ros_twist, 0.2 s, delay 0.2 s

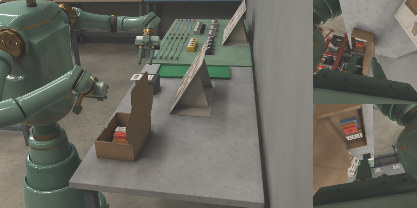R 361 -159 248, 0 75 -66, -100 0 1, 0. L 444 202 260, 0 -71 -70, 100 1 -1, 39. Base. Camera 843 -1254 805, -21 87 -45, 98 22 -4

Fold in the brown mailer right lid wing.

right_twist: {linear: {x: 0.000, y: -0.002, z: 0.000}, angular: {x: 0.00, y: 0.00, z: 0.00}}
right_gripper: {position: 0.000}
left_twist: {linear: {x: 0.000, y: -0.002, z: 0.000}, angular: {x: 0.00, y: 0.00, z: 0.00}}
left_gripper: {position: 0.039}
cmd_vel: {linear: {x: 0.010, y: -0.124}, angular: {z: -0.08}}
